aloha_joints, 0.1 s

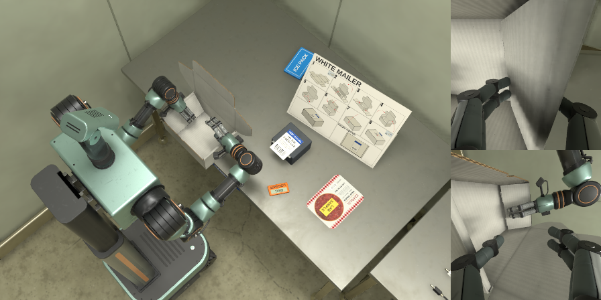R joints 6 -6 102 64 -93 -73, 459 10 951, 7 94 -33, 2 33 94, 72, tips 0 -45 146, 12 44 147, -12 44 147. L joints 2 -5 114 2 -105 -90, 451 190 842, 20 -12 -97, 2 99 -12, 50, tips 0 36 146, 12 -32 146, -12 -32 146. Torso joints 728. Base. Camera -24 -678 2672, 24 32 -92, 74 -67 -4
[0.026, -0.083, 1.998, 0.043, -1.824, -1.571, 0.40, 0.000, 0.036, 0.146, 0.012, -0.032, 0.146, -0.012, -0.032, 0.146, 0.103, -0.099, 1.774, 1.126, -1.622, -1.275, 0.57, 0.000, -0.045, 0.146, 0.012, 0.044, 0.147, -0.012, 0.044, 0.147, 0.728, 0.000, 0.000, 0.000]

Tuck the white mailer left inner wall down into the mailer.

[0.030, -0.082, 1.988, 0.046, -1.821, -1.571, 0.28, 0.000, 0.032, 0.145, 0.012, -0.030, 0.146, -0.012, -0.031, 0.147, 0.097, -0.094, 1.735, 1.160, -1.601, -1.305, 0.64, 0.000, -0.053, 0.145, 0.012, 0.044, 0.146, -0.012, 0.044, 0.146, 0.727, 0.000, 0.000, 0.000]
